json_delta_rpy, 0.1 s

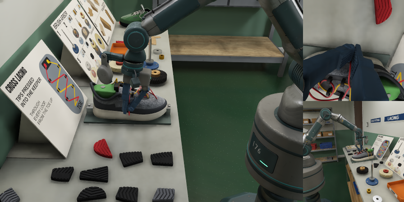R 632 -155 933, 15 4 -99, 89 -44 11, 0. Base. Camera 849 650 1502, -29 -79 -54, -94 34 2

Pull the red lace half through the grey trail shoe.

{}
